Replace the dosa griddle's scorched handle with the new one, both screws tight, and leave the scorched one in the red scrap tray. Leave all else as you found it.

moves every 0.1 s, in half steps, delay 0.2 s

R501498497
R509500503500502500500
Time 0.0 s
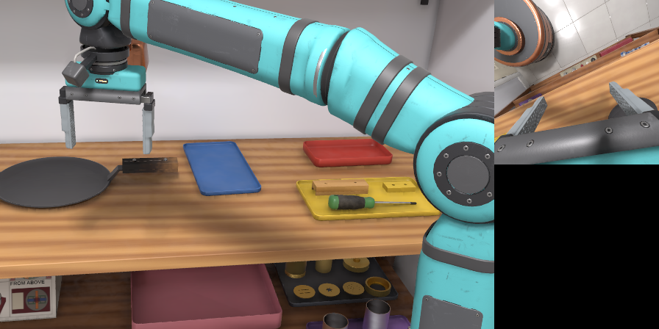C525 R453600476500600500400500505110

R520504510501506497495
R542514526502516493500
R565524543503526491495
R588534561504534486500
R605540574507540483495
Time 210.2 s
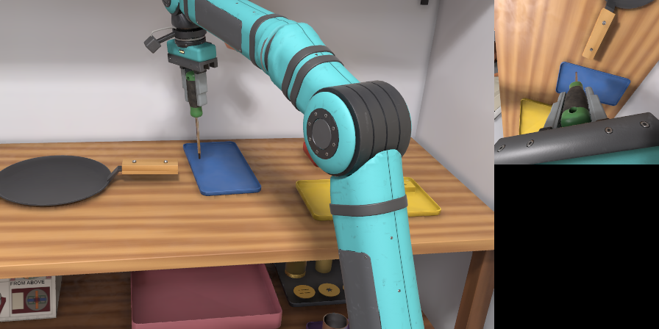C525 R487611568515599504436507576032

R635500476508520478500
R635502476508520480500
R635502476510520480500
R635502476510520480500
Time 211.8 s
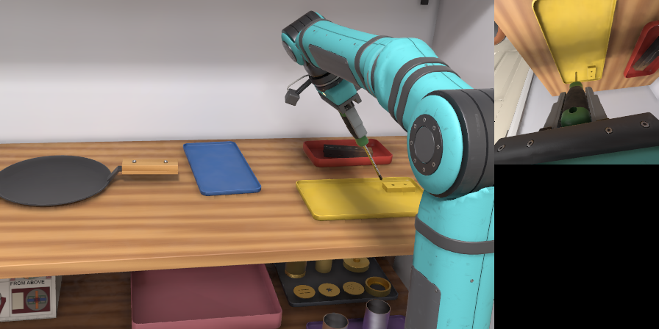C525 R571620555557582511476504597032

R552576487509508489500
R509576489
R471576489
R450574489
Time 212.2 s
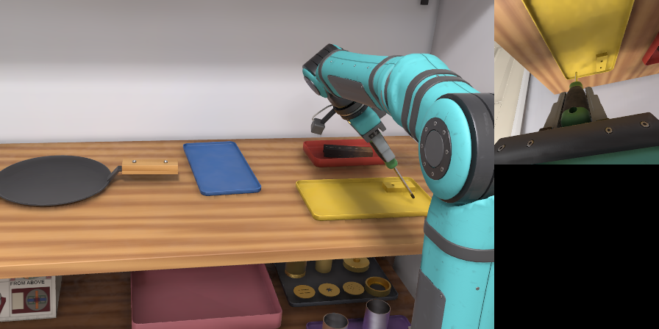C525 R582633553563577512482500598032

R443580488
R446584489
R454582490
R463578491
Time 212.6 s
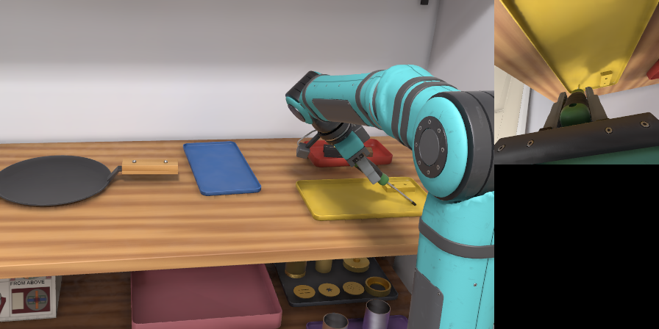C525 R574644551564576512482500598032

R474564492
R483550493
R490530495
R495516497499500503518
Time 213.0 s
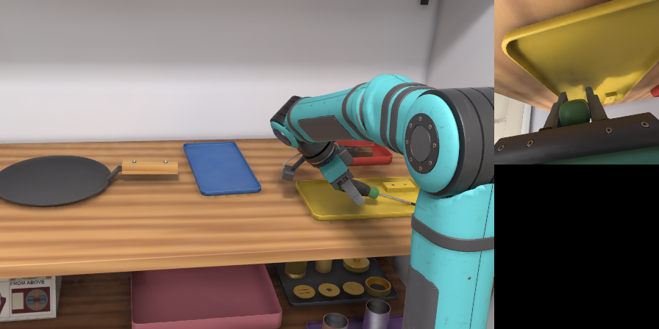C525 R569656550564576512482500598032

hold
hold
hold
hold
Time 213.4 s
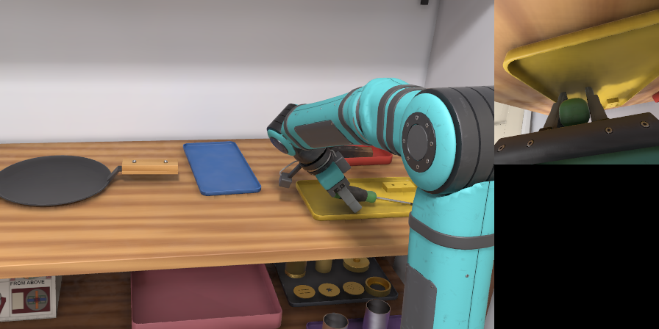C525 R568658550564576512482500598033

hold
R501498497501500502500
hold
hold
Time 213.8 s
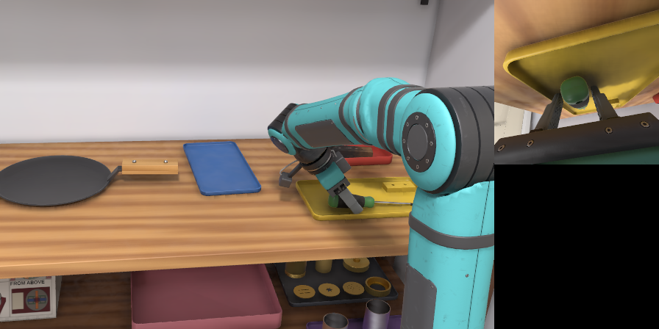C525 R568658550563576511482500598050

hold
R501482497
R501464496500498500509
R501430489501488502500
R501402478501476502527
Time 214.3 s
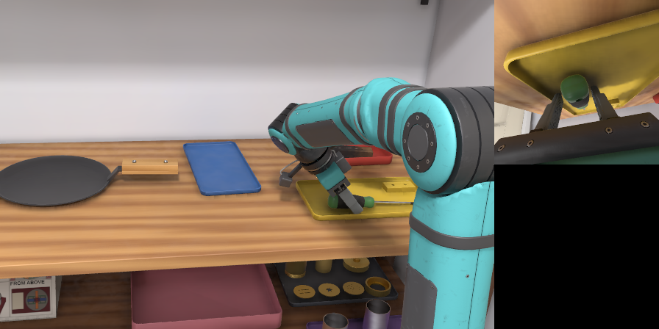C525 R568657550563577512482500598050

R502380461502456499500
R503370446505438496523
R504370437506428494500
R504376435509426489508
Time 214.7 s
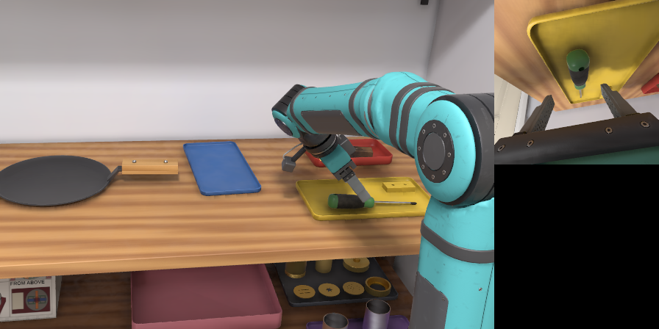C525 R568639545559577525462500593102

R502400449509440489500
R500428462507458489500
R499460479504476494500
R501480489
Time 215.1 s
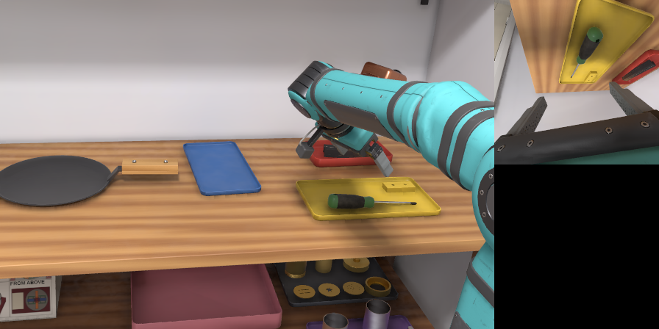C525 R568622537551572547432500574110

hold
hold
hold
hold
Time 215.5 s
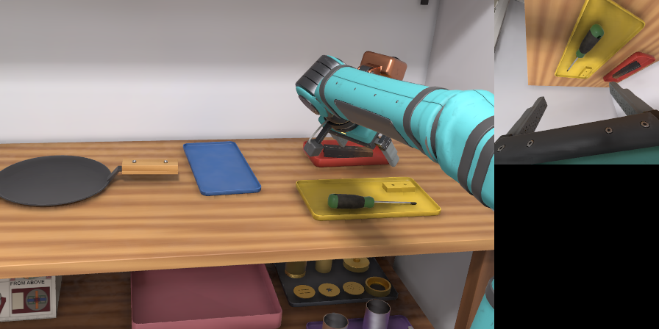C525 R568620536549571550429500570110

hold
R499498498
hold
R497498499
hold
R499498498
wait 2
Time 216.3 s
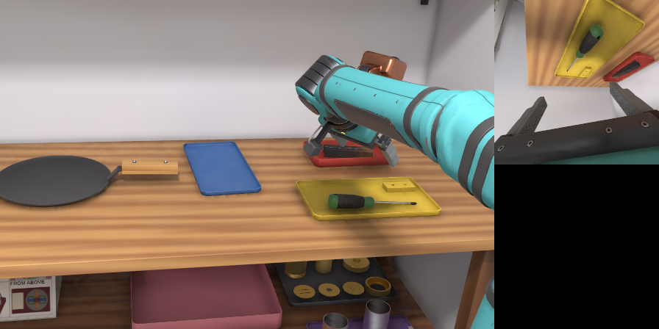C525 R568620536549571550429500570110

hold
hold
hold
hold
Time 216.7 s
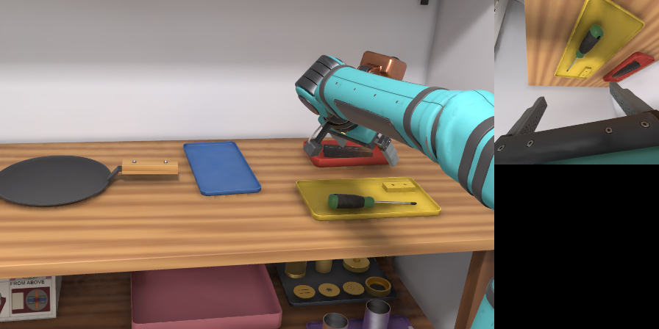C525 R568620536549571550429500570110

hold
hold
hold
hold
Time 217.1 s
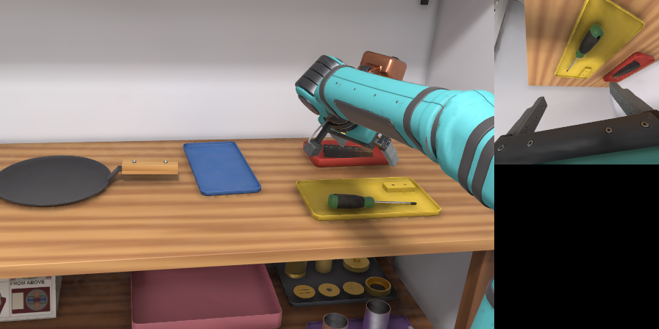C525 R568620536549571550429500570110

done
